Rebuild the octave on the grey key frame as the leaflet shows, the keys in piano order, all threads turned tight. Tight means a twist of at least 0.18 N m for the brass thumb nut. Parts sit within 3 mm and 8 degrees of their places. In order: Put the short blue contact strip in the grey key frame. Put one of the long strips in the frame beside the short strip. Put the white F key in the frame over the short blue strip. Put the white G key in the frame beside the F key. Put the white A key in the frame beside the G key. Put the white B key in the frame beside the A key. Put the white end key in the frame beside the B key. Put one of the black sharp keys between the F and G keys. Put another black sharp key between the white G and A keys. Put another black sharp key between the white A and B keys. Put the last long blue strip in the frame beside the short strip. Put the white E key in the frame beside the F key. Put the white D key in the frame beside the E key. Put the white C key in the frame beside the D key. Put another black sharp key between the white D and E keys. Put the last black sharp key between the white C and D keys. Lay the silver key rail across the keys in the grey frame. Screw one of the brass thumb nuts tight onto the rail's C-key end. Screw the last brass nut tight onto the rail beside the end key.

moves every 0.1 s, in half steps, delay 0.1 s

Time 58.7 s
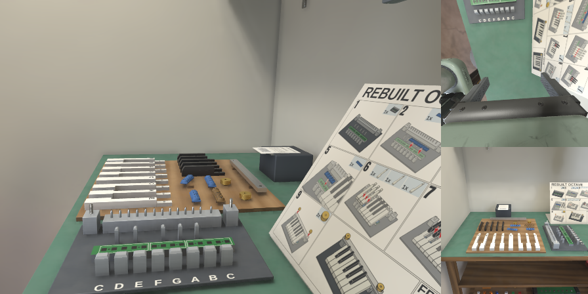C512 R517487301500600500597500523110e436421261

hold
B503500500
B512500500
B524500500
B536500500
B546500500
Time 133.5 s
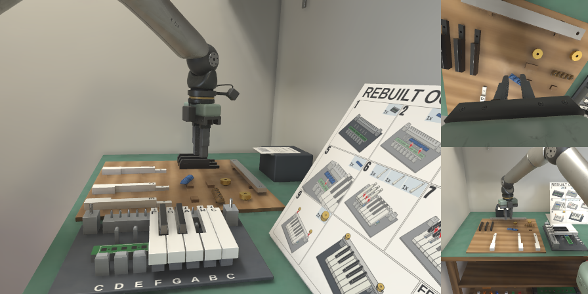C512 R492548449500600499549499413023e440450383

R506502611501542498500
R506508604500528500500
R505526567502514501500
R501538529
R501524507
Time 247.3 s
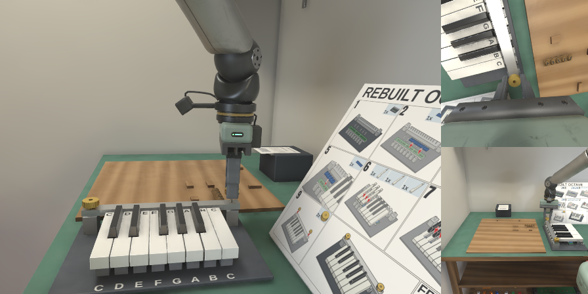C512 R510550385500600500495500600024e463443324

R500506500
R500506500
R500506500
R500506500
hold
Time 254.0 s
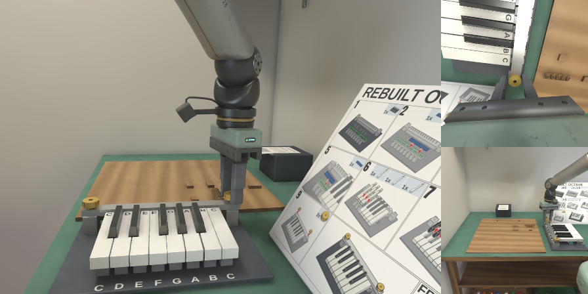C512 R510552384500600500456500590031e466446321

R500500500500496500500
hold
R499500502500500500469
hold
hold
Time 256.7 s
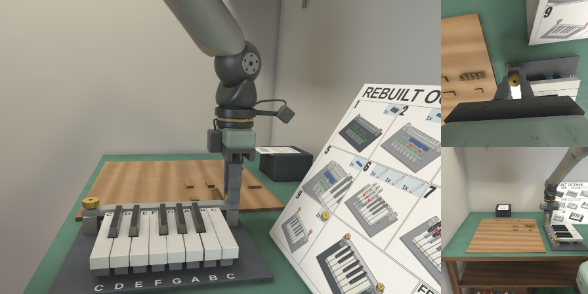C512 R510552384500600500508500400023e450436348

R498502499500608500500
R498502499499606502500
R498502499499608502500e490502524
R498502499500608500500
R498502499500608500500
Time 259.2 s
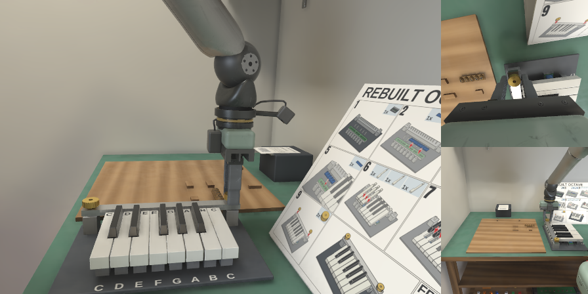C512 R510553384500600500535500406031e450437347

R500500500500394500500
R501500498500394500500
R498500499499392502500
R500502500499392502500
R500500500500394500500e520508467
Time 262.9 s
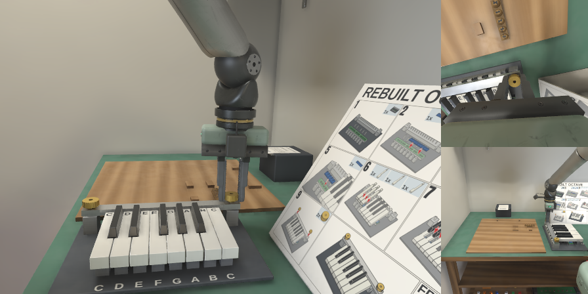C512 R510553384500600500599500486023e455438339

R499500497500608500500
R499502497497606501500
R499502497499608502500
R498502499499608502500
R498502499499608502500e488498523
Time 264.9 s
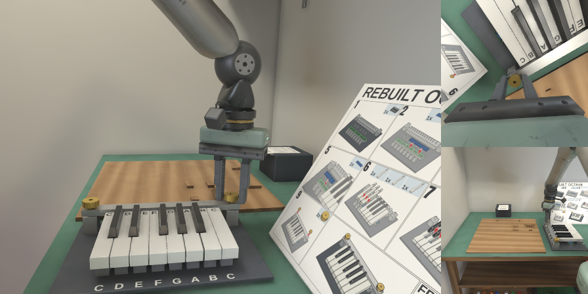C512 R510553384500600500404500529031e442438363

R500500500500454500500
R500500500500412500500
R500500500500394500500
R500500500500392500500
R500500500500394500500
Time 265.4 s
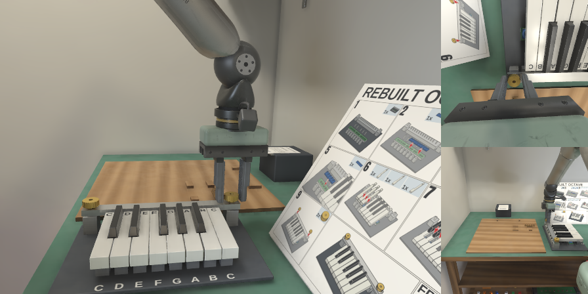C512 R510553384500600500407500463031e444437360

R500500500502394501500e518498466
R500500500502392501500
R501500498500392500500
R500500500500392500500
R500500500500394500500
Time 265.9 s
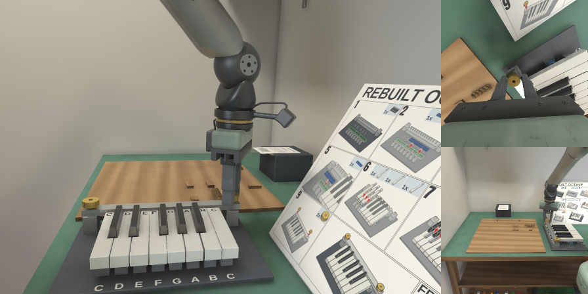C512 R510553384500600500495500400031e449437350

R500500500500394500500e518502468
R499500502500392500500
R503500499500392500500
R500500500500392500500
R500500500500392500500
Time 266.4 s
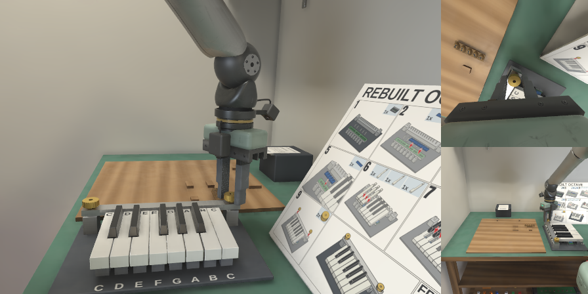C512 R510553384500600500583500445031e453437342

R500502500500394500500e519508469
R500502500500394500500
R500500500500394500500
R498500499500392500500
R500500500500392500500
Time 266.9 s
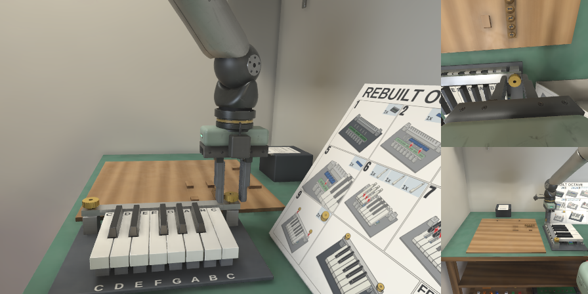C512 R510553384500600500594500534031e457439336

R500500500500392500500e521514465
R500500500500394500500
R501500498500394500500
R499500502500392500500
R500500500500392500500
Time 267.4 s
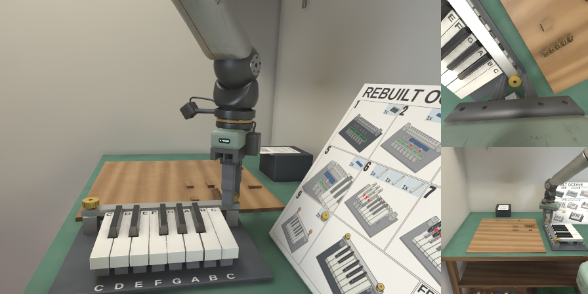C512 R510553384500600500508500600031e463443326

R500500500502400501500e524524464
R500500500500428500500
R502502501500460500500
R500500500500482500500
hold
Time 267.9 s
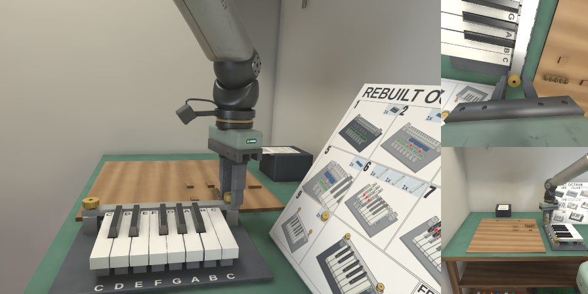C512 R510553384500600500452500588031e467447320

hold
R499502502500502500469
hold
hold
hold
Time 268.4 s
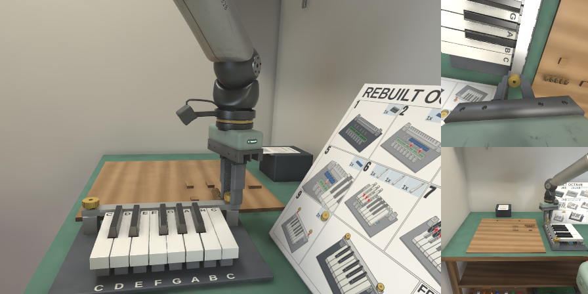C512 R510553384500600500452500588023e467447320

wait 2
R498500499499546502500
R498500499499592502500
R498500499500606500500
R498500499500608500500e481482529
R498500499500608500500
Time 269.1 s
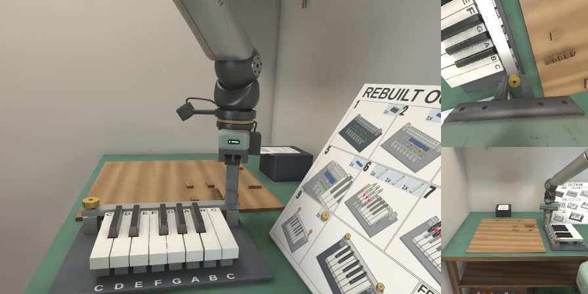C512 R510553384500600500526500597023e463443327

R498500499500608500500
R498500499498610499500
R498500499498610499500
R498500499500608500500
R498500499500608500500e485492526
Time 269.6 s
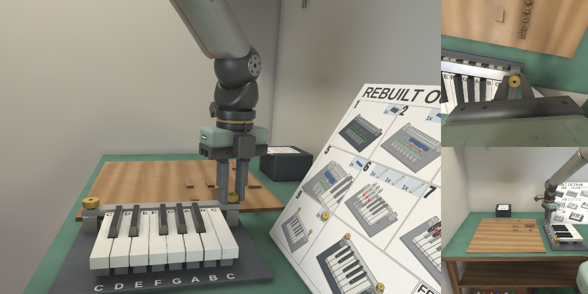C512 R510553384500600500596500527023e457439336

R498500499499608502500
R498500499499608502500
R498500499499610502500
R498500499499610502500
R498500499499608502500
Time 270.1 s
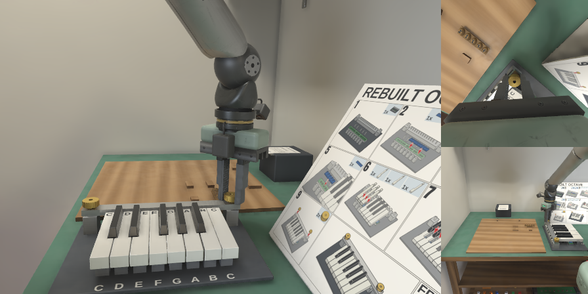C512 R510553384500600500579500438023e453437342

R498500499500606500500e488498523
R498500499500606500500
R498500499499608502500
R498500499499608502500
R498500499500608500500
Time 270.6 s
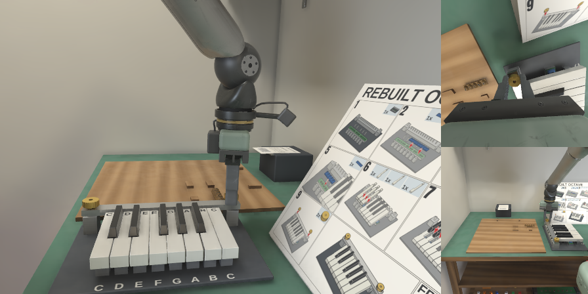C512 R510553384500600500487500401023e449437350

R498500499500608500500
R498500499500608500500e487502525
R498500499497606501500
R498500499499606502500
R498500499500608500500
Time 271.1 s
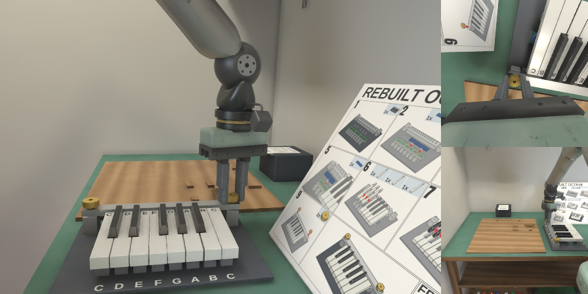C512 R510553384500600500408500461023e445437358

R498500499500602500500
R498500499499572502500e493504517
R498500499499540502510
R500500500500518500508
R500500500
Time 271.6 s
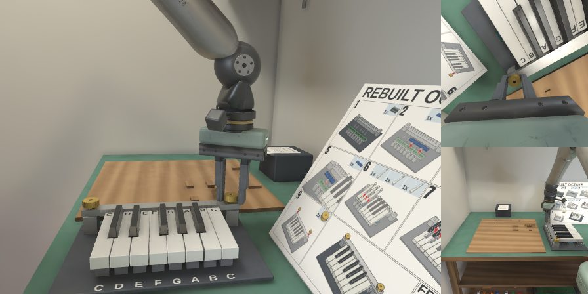C512 R510553384500600500404500528033e442438364

hold
R500500500499492502500
R500500500499454502500
R500500500500412500500
R501500498501394498500
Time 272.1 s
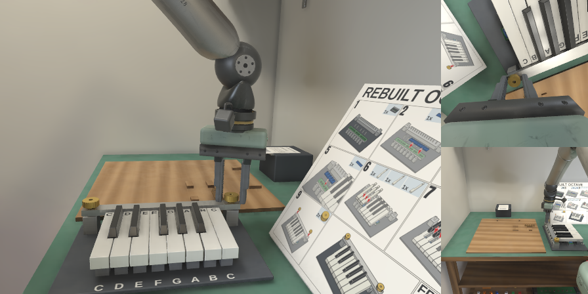C512 R510553384499600500400499504031e443438363

R500500500500392500500e516496468
R500500500500392500500
R500500500500394500500
R498500499500394500500
R500500500500392500500
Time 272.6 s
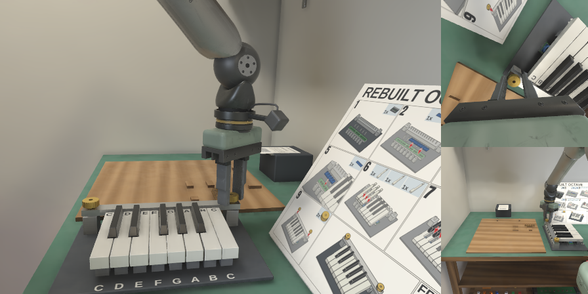C512 R510553384500600500446500416031e447437355

R500500500500392500500e519500469
R502500501500392500500
R503500499499394502500
R500500500499394502500
R498500499500392500500
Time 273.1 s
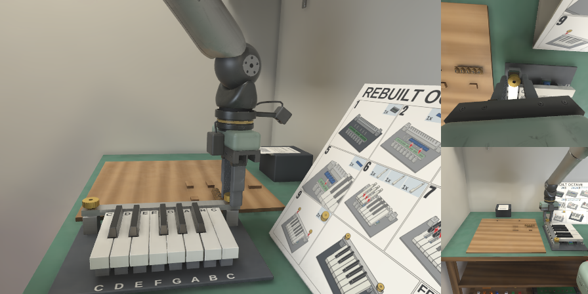C512 R510553384500600500544500410031e451437347

R498500499500392500500
R500500500500394500500e518508466
R500502500502392501500
R500500500502392501500
R499500502500394500500
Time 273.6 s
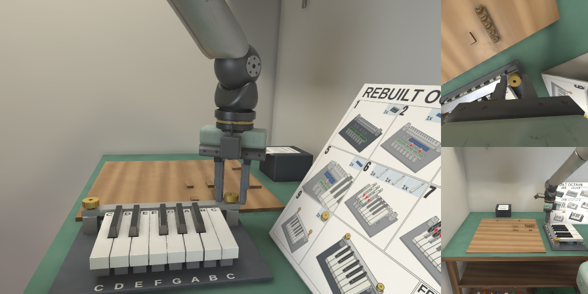C512 R510553384500600500600500504031e456439337

R500500500500394500500
R501500498500392500500
R500500500500392500500e521514465
R499502502500394500500
R501500498500394500500
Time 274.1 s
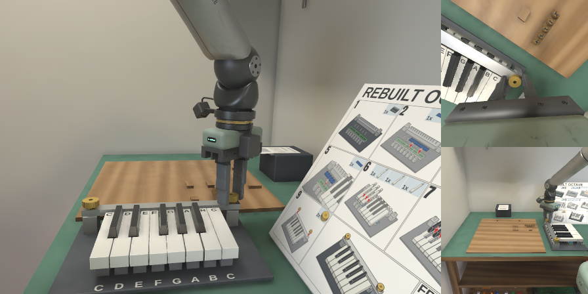C512 R510553384500600500557500582031e460441331

R500500500500392500500
R500500500502392501500
R500500500502398501500e524522464
R500500500500428500500
R500502500500460500500
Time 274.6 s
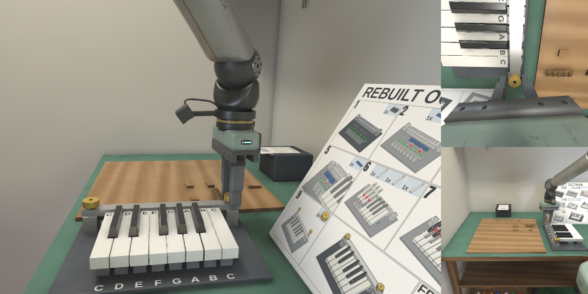C512 R510553384500600500459500591031e467447321

R500500500500482500500
hold
hold
R499500502500502500469
hold
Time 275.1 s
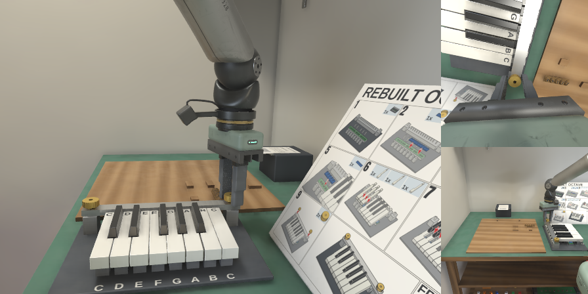C512 R510553384500600500452500588024e467447320

hold
hold
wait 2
R500500500500546500500
R500502500500592500500
R500502500500606500500
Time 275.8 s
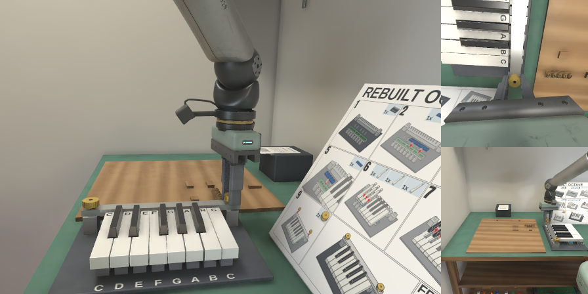C512 R510553384500600500475500597023e466446322

R500502500500608500500e481484529
R500502500500608500500
R501502498498606499500
R501502498498608499500
R501502498500608500500
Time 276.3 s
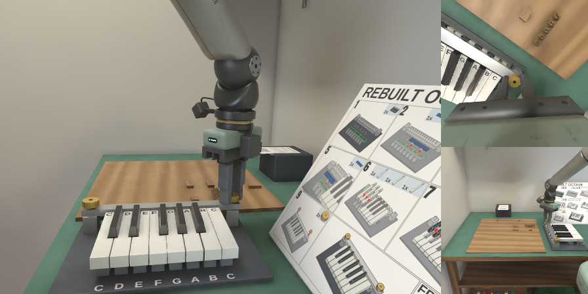C512 R510553384500600500570500571023e461441330

R501502498500608500500e484490528
R499502497497606501500
R499502497497606501500
R499502497499608502500
R499502497499608502500
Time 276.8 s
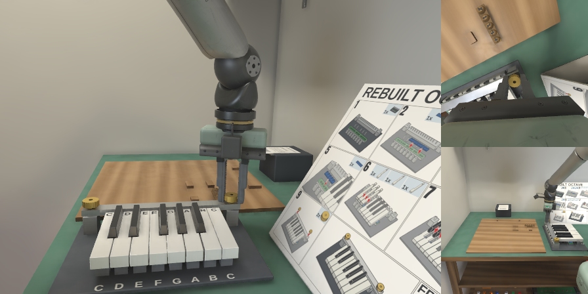C512 R510553384500600500597500476023e455438339

R499502497499608502500e487496525
R499502497499608502500
R498502499499606502500
R498502499499606502500
R498502499499608502500e488500523
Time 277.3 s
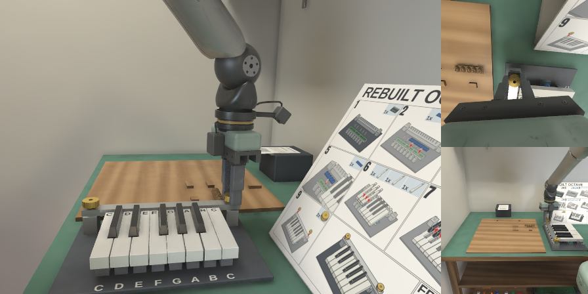C512 R510553384500600500528500404023e451437347

R498502499500608500500
R498502499500606500500
R498502499499596502500
R498502499499580502500
R498502499500548500500
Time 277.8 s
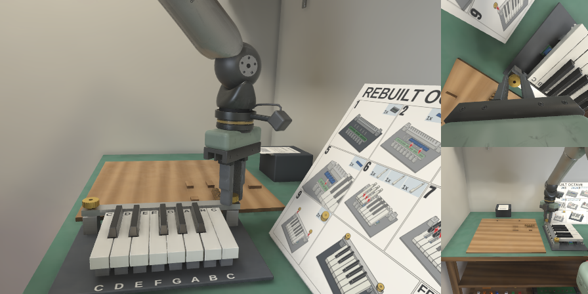C512 R510553384500600500433500426023e447437356

R498502499500518500500
hold
hold
R498502499499536502500
R498502499499564502500
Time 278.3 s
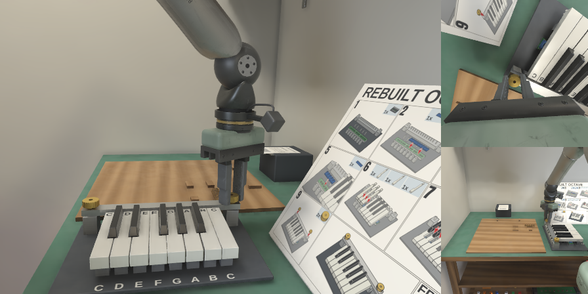C512 R510553384500600500421500439023e446437357

R498502499500548500500
Re500500500
hold
hold
R499500497497502501510
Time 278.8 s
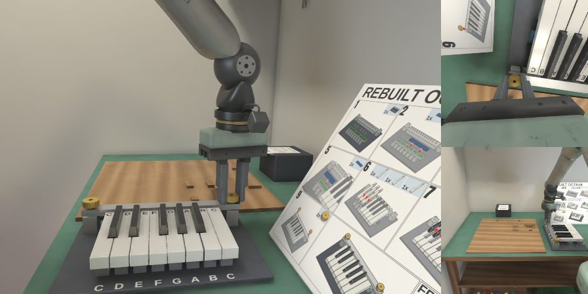C512 R510553384500600501410501456024e445437358

R499500497497502501508
hold
hold
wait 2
R500478500
R496452498500500500540
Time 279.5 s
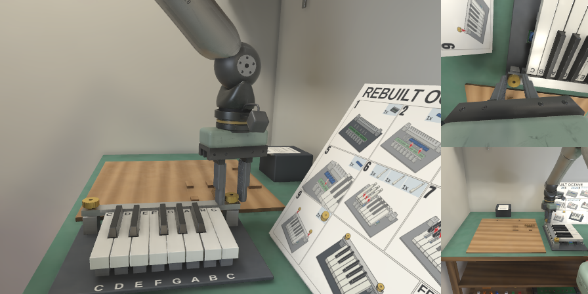C512 R510553384500600500410500457032e445437358

R484428491500500500540
R470416483500500500540
R455418477500500500537
R450428475
R457448478
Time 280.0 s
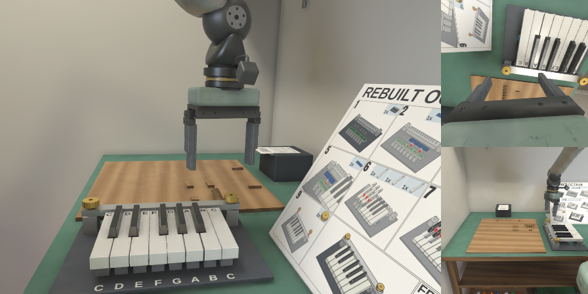C512 R502533380500600500410500457110e429426348

R472466484
R486484492
hold
hold
hold
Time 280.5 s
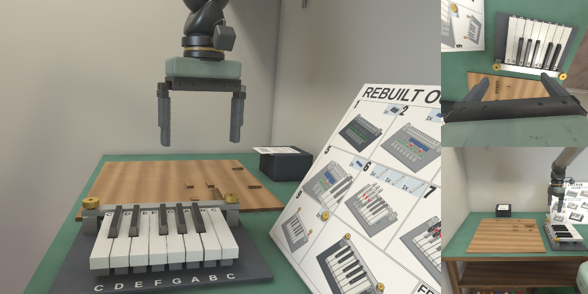C512 R497526377500600500410500457110e424424345

hold
hold
hold
hold
hold
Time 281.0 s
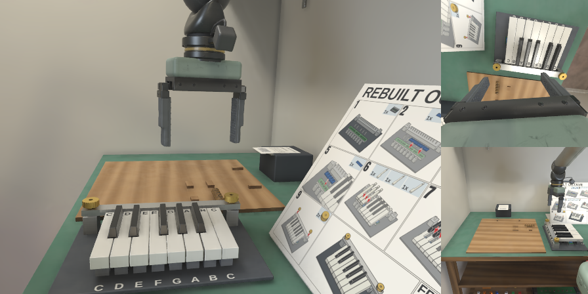C512 R497526377500600500410500457110e425424345

hold
hold
hold
hold
hold
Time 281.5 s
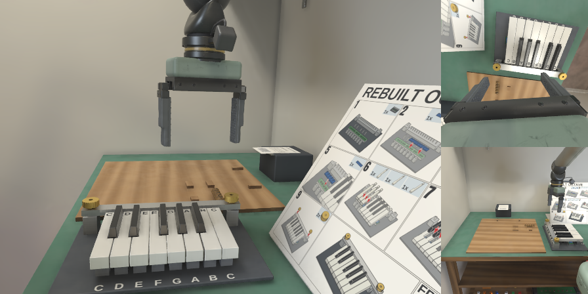C512 R497526377500600500410500457110e425424345

done
